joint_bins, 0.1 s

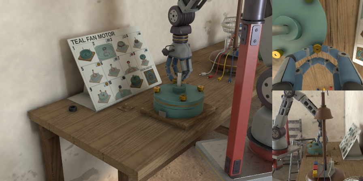R joints -19 18 119 0 42 -7, 745 145 107, 1 0 -100, 90 44 0, 17, tips 18 -17 146, 18 16 146, -18 5 142, -18 -5 142. Torso joints 298. Base. Camera -348 608 530, 90 -23 -38, -25 -97 0

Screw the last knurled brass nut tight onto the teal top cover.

127 127 130 128 128 174 4 128 128 128 128 128 128 128 128 128 128 128 128 128 128 128 128
